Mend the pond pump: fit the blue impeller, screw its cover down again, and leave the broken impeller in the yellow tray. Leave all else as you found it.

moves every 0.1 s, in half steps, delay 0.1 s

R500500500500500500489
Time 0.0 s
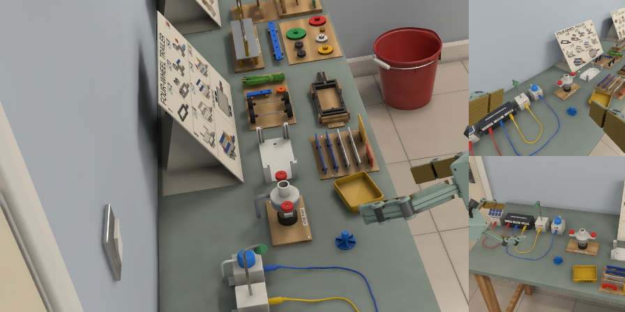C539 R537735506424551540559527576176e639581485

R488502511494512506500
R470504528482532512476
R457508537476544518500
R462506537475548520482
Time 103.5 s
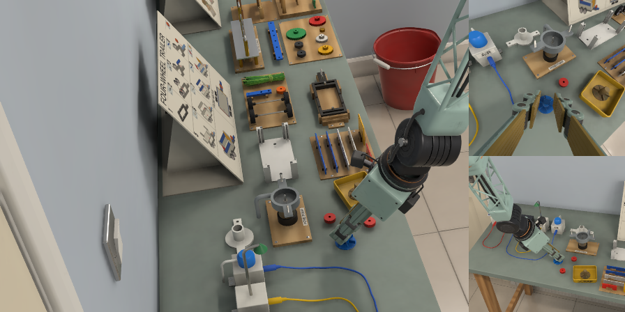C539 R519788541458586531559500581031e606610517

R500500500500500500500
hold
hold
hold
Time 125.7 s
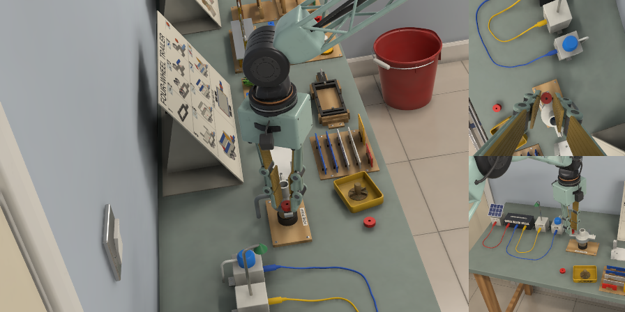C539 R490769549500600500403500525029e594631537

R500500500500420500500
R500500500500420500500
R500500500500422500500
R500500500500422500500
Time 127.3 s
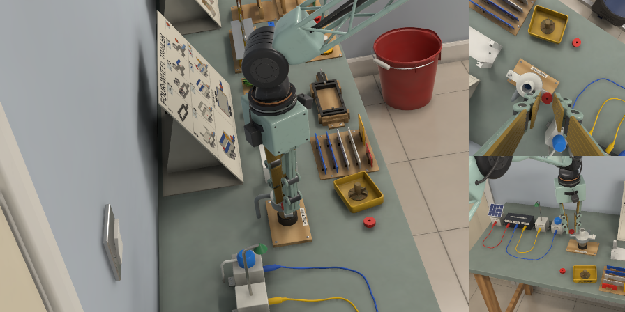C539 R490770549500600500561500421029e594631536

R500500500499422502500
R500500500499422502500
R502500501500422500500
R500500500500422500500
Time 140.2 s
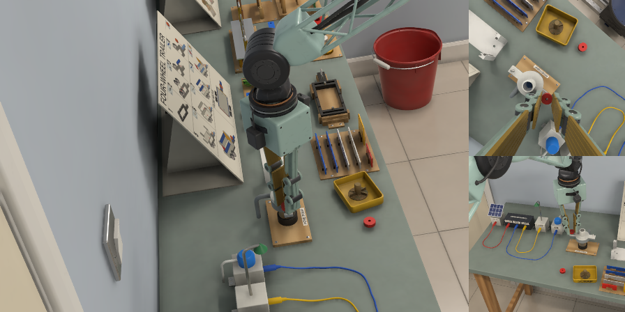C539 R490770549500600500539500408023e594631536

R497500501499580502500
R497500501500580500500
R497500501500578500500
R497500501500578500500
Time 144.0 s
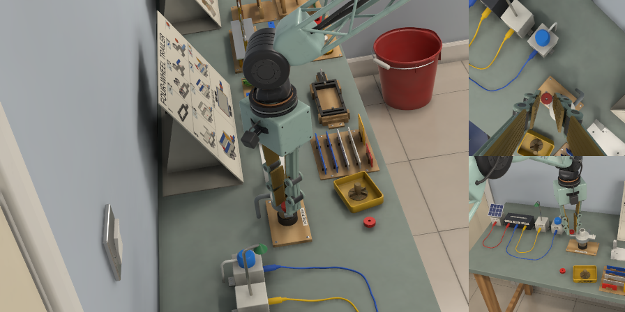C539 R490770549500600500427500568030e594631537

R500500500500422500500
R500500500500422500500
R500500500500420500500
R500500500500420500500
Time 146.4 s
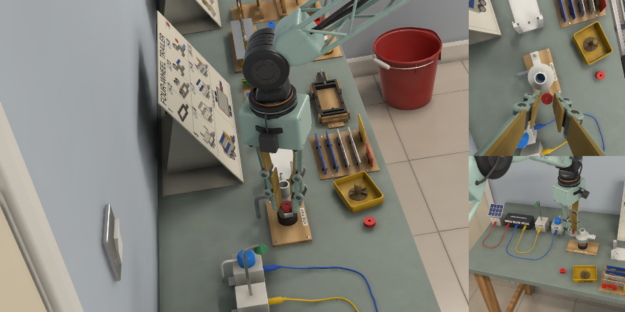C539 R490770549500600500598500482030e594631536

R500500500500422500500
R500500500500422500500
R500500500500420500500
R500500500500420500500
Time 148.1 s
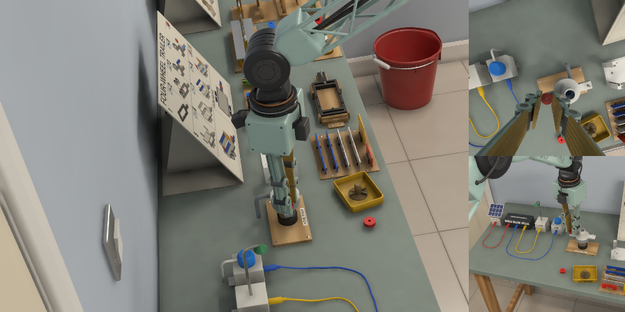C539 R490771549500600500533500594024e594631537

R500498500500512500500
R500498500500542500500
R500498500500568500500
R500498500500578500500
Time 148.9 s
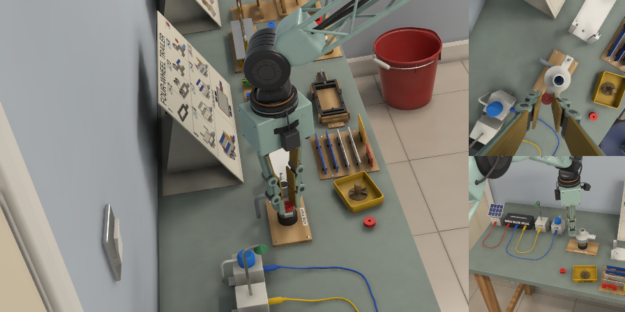C539 R490771549500600500597500524024e594631536

R500500500500580500500
R500500500500580500500
R498500499500578500500
R498500499500578500500
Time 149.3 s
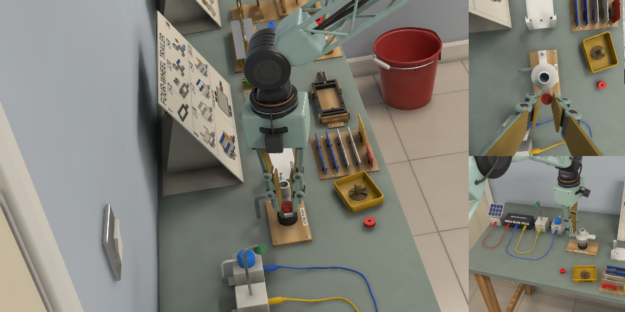C539 R490771549500600500593500463024e594631536

R498500499500578500500
R497500501500578500500
R497500501500580500500
R497500501499580502500
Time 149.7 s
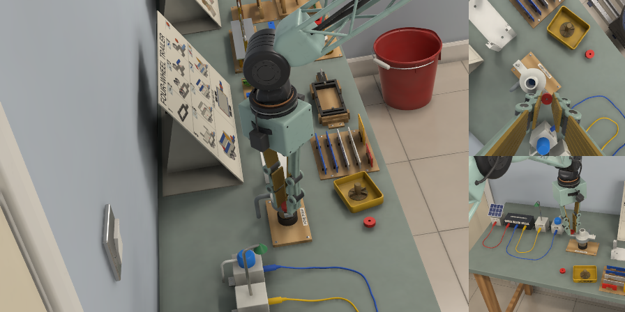C539 R490771549500600500554500416024e594631536

R497500501499578502500
R497500501500578500500
R497500501500580500500
R497500501499580502500
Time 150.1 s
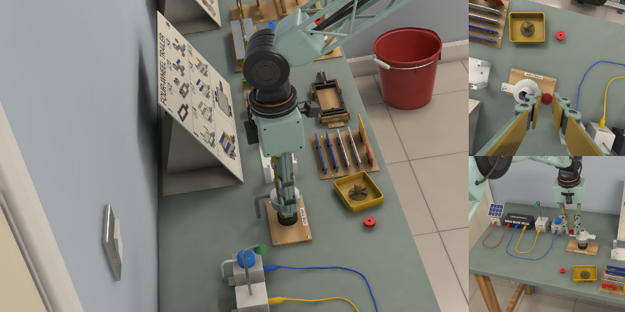C539 R490771549501600500502500400024e594632536

R497500501499578502500
R497500501500578500500
R497500501500578500500
R499500502501580503500
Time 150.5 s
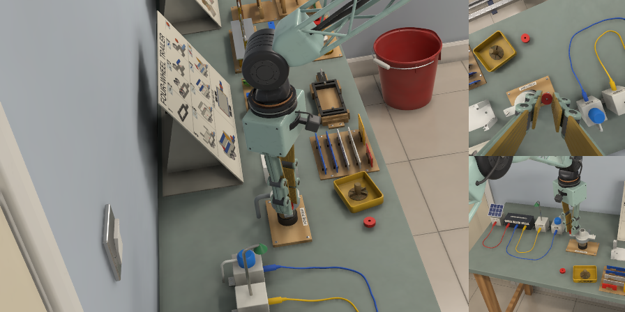C539 R490771549501600500444500417024e594632537

R499500502501580503500
R499500502500578500500
R499500502498578499500
R499500502500580500500
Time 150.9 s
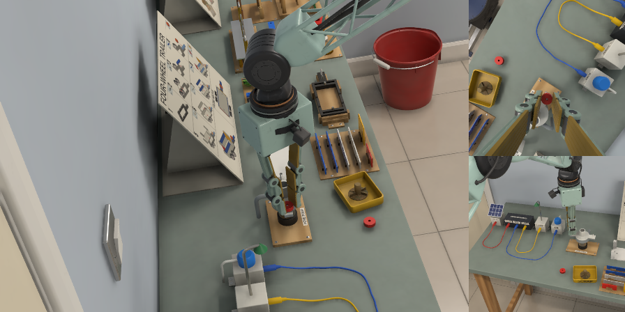C539 R490771549500600499406500465024e594631537

R499500502502580501500
R499500502502578501500
R499500502500578500500
R499500502500578500500
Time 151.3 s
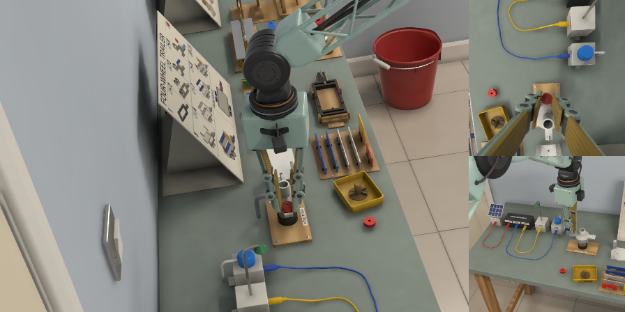C539 R490771549500600500403500525024e594631536

R499500502500580500500
R499500502500580500500
R499500502500578500500
R499500502500578500500
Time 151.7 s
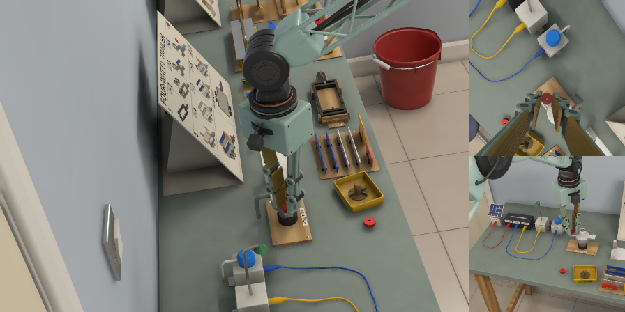C539 R490771549500600500436500577024e594632536

R499500502500580500500
R499500502500580500500
R499500502500564500500
R500500500500530500500
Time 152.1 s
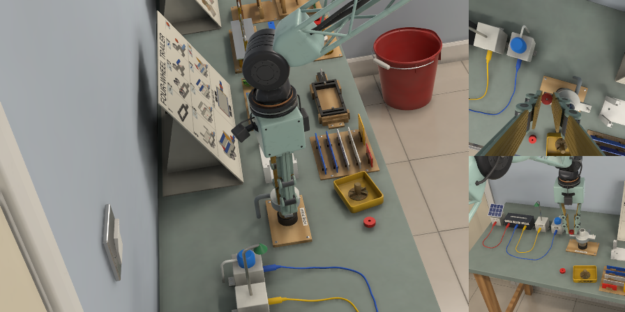C539 R490771549500600500488500599024e594632537

hold
hold
R499500502500500500510
R499500502500500500505
hold
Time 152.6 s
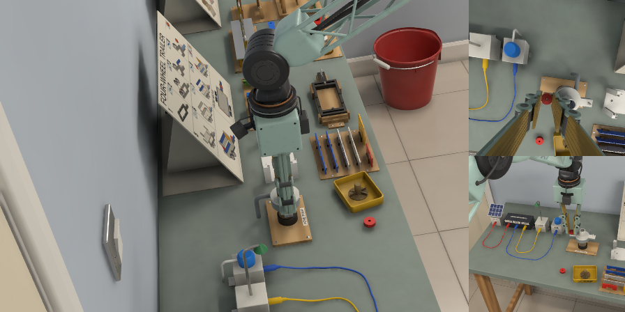C539 R490771549500600500491500600027e594632537

hold
hold
hold
R501500498500496500500
R501500498500470500500
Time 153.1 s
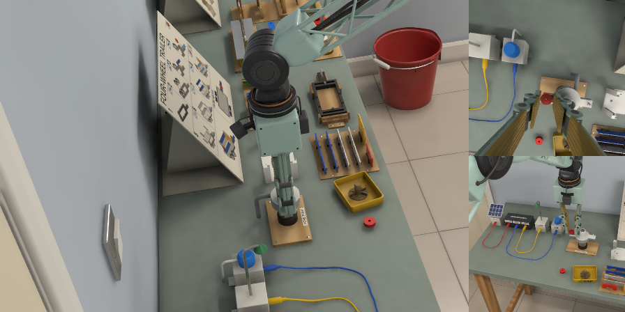C539 R490771549500600500490500600029e594632537

R500500500500438500500
R500500500500422500500
R500500500500420500500
R500500500500420500500
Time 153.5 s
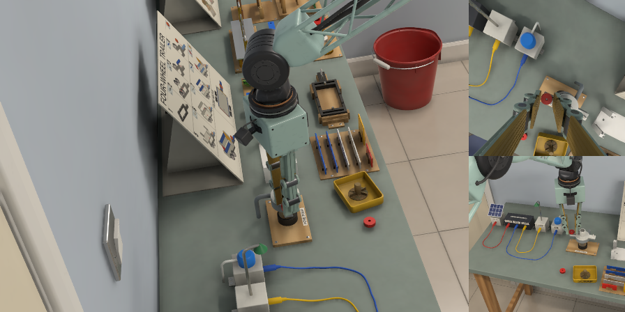C539 R490771549500600500446500584029e594632536

R500500500500422500500
R500500500500422500500
R500500500500420500500
R500500500500420500500
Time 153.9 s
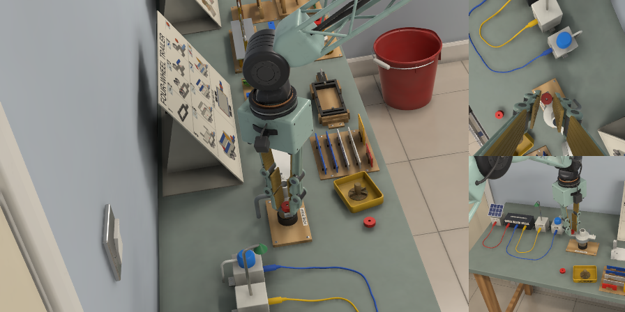C539 R490771549500600500407500537029e594631536

R500500500500422500500
R500498500500422500500
R500500500500422500500
R500500500500422500500
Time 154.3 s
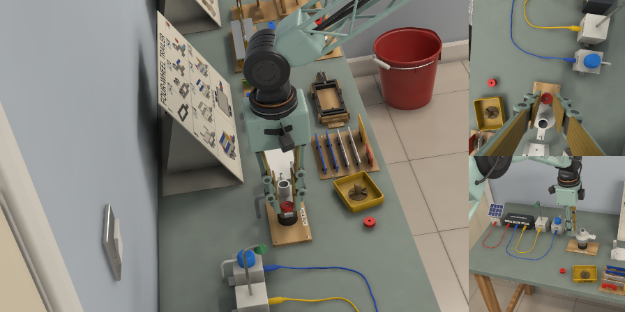C539 R490771549500600500405500469029e594631536

R499500502500422500500
R499500502500422500500
R500500500500420500500
R501500498500420500500
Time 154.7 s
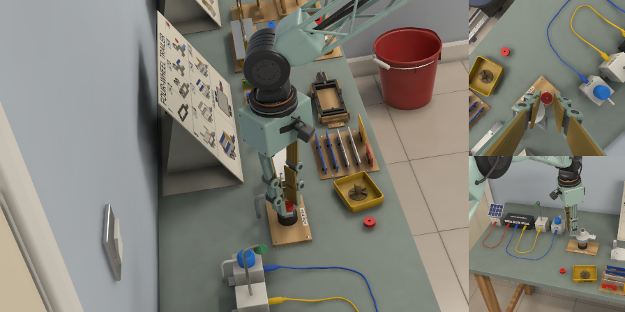C539 R490771549500600500441500419029e594631537

R500500500500422500500
R500500500500422500500
R500500500500422500500
R500500500500422500500
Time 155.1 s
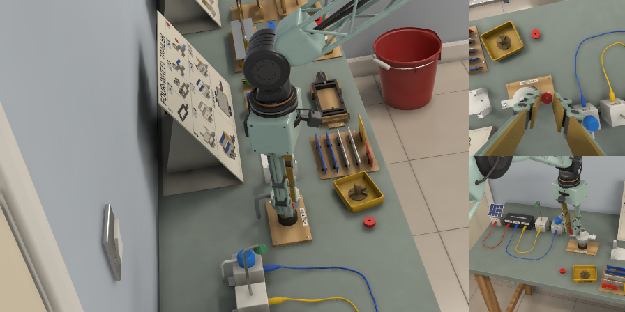C539 R490771549500600500498500400029e594631537

R500500500500420500500
R502500501500420500500
R502500501500422500500
R500500500500422500500
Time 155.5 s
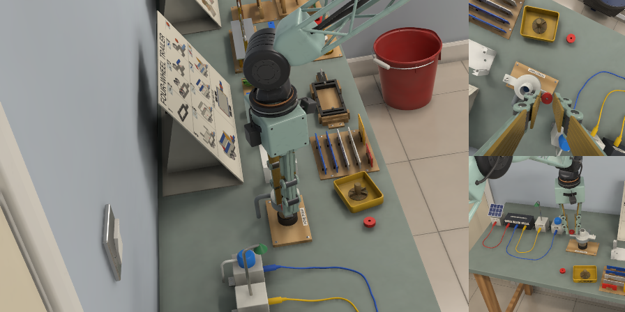C539 R490770549500600500550500414029e594631537

R498500499500422500500
R500500500502422501500
R500502500502420501500
R500500500500420500500
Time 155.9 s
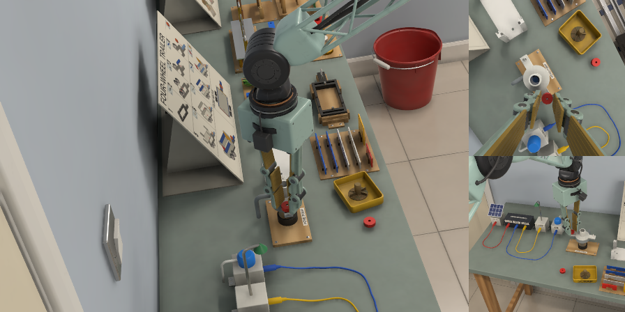C539 R490771549500600500591500459029e594631536

R500500500500422500500
R500500500500422500500
R500498500500422500500
R500500500500422500500
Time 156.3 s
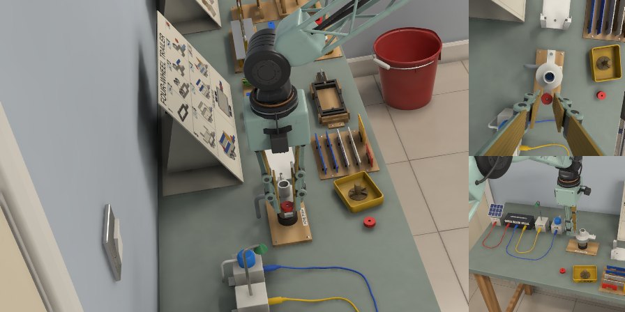C539 R490771549500600500596500527029e594631537

R500500500500422500500
R500500500500420500500
R500500500500420500500
R500500500500422500500
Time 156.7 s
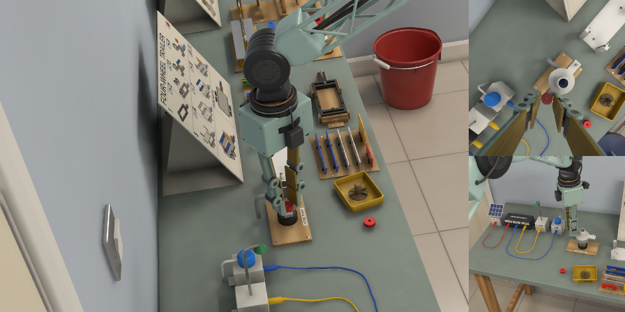C539 R490771549500600500569500573029e594631537

R500500500500430500500
R500500500500458500500
hold
hold
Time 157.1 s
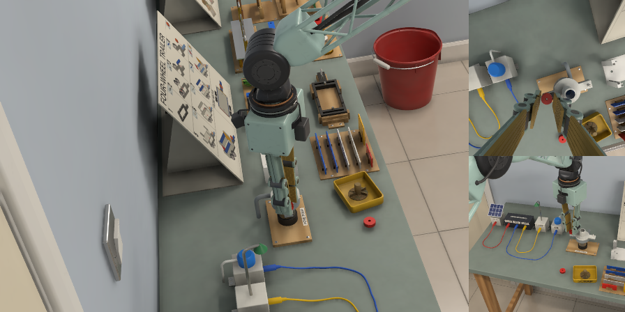C539 R490771549500600500533500594029e594631537

R500500500500502500471
hold
hold
hold
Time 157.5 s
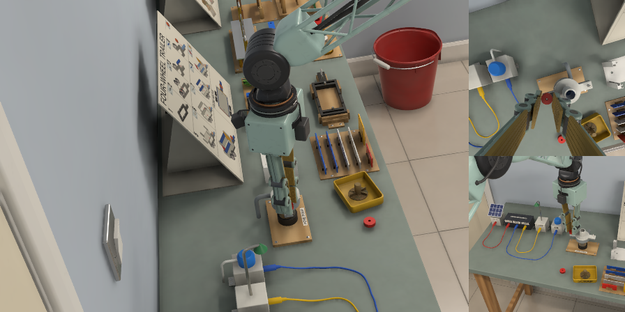C539 R490771549500600500534500594024e594631536

R500500500500508500500
R500500500500538500500
R500500500500566500500
R500500500500576500500
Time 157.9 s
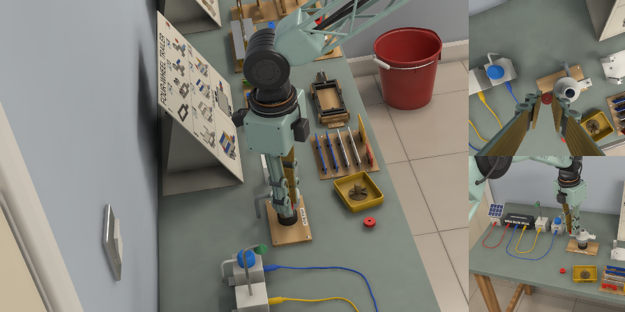C539 R490771549500600500552500585024e594631537

R500500500500578500500
R500500500500578500500
R500500500500578500500
R500500500500578500500
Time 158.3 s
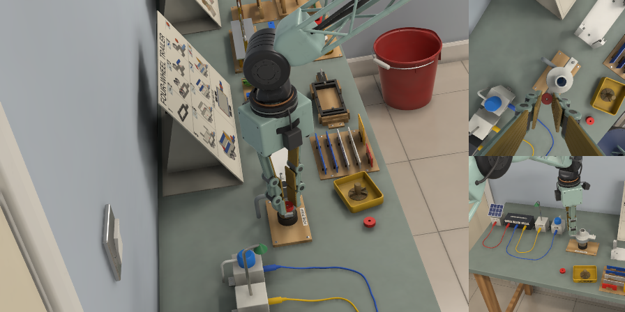C539 R490771549500600500594500533024e594631537

R500500500500578500500
R500500500500578500500
R500500500500578500500
R498500499500576500500
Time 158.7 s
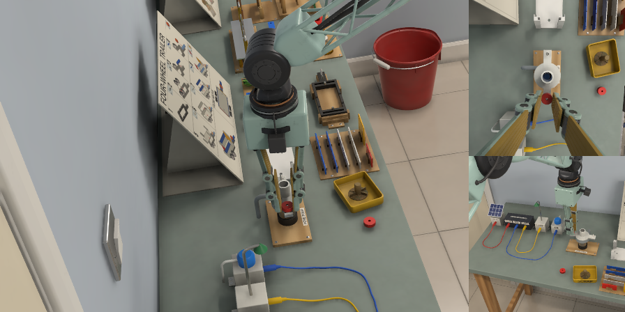C539 R490771549500600500596500473024e594631537

R498500499500576500500
R498500499500578500500
R497500501500578500500
R497500501500578500500
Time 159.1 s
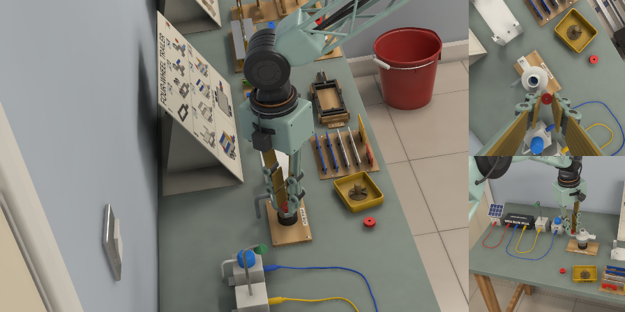C539 R490771549500600500564500423024e594631536

R497500501500578500500
R497500501499578502500
R497500501499578502500
R497500501500578500500
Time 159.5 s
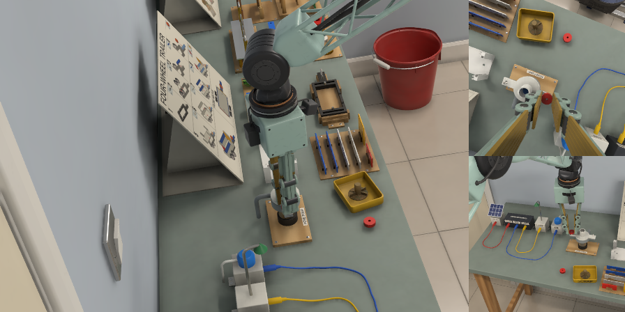C539 R490771549500600500508500400024e594631536

R497500501500578500500
R497500501499580502500
R499500502501580503500
R500500500500578500500
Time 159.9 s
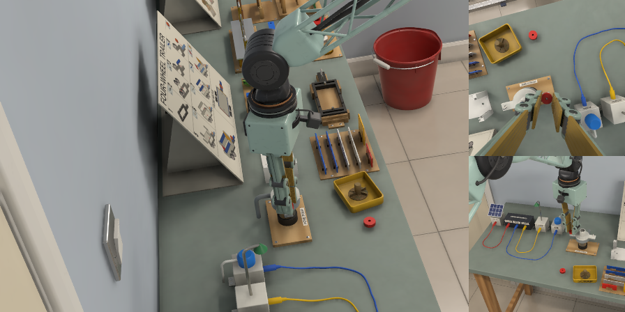C539 R490771549500600500450500413024e594631537

R500500500500580500500
R500500500500580500500
R500500500500580500500
R500500500500580500500
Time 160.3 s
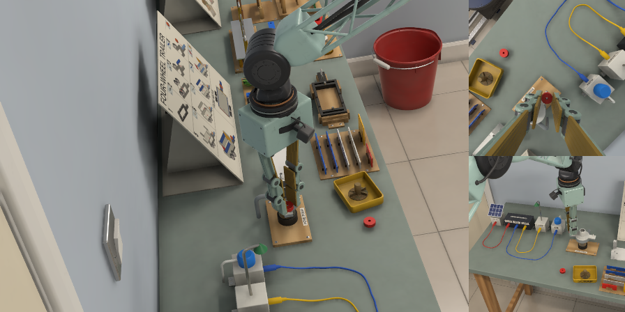C539 R490771549500600500413500450024e594631536

R500500500500560500500
R500500500500528500500
hold
hold
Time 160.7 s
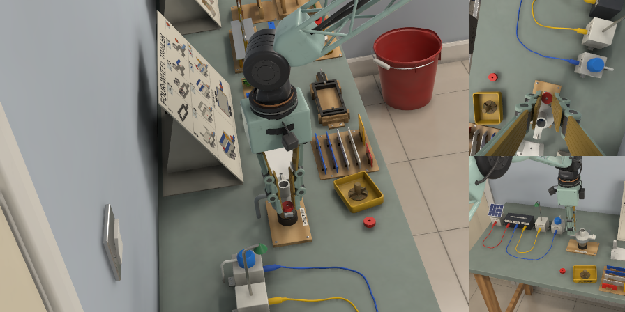C539 R490771549500600500401500483024e594631536

R498500499500500500510
R498500499500500500509
hold
hold
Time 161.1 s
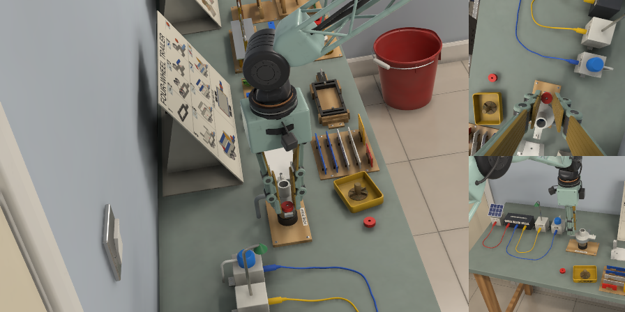C539 R490771549500600500401500483033e594632536

R503496499500498500500
R509478501500488500500
R518460502500474500500
R538466503500456500500
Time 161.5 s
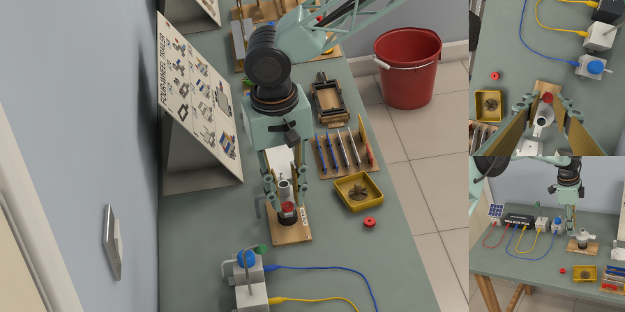C539 R492766549500600501404500473033e596627536

R554484504498442499503
R563498505498436499500
R565504506499436497500
R563508505501436498500
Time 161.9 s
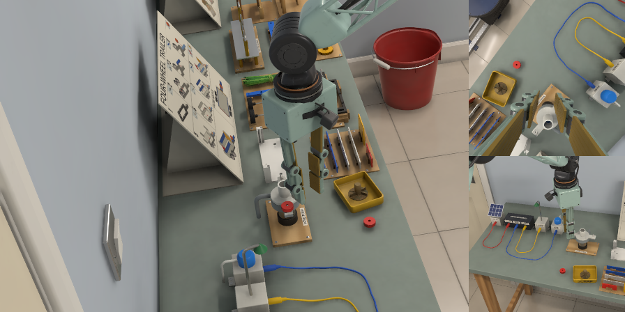C539 R507765551499600500431499427036e604615537

R562514504501436498500
R562518504499438497500
R559522505500438496500
R558528506500436496500
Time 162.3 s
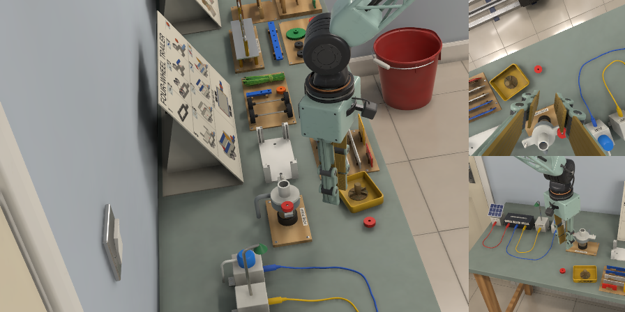C539 R520770552499600500474500403036e609608538

R556532505499436497500
R552540505499436497500
R543542504501438498500
R528542501501448498500
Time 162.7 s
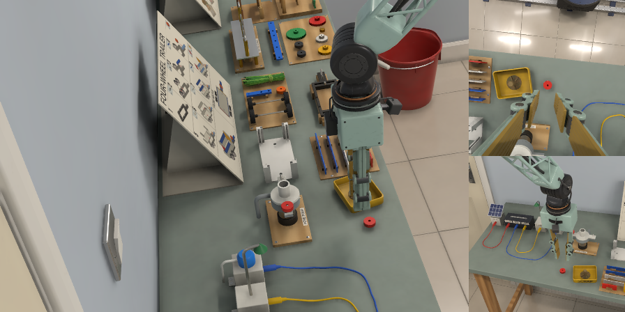C539 R530778553499600500518500402036e610607540

R516536501501460498500
R507526500501472498500
R506518499499482497500
R503508499
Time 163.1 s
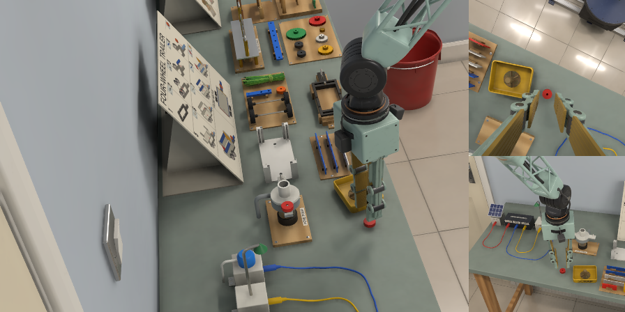C539 R533784553500600500541500409036e608609540

R502504501500498500500
hold
R500500500
hold
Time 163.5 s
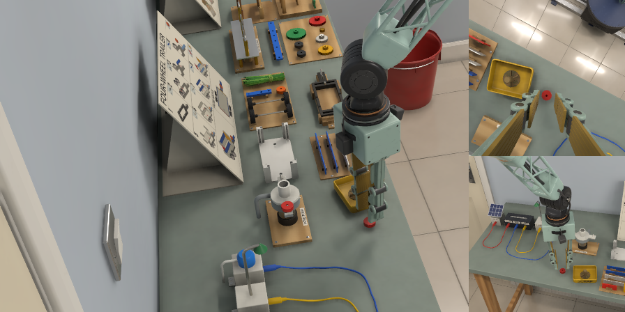C539 R533784553500600500541500409036e608609540

hold
R500518500
R499534502
R499536502
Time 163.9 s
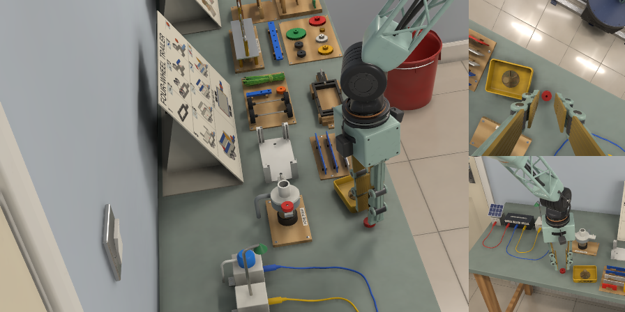C539 R532789553500600500541500409036e606612541

R500522500
hold
R500504500
hold
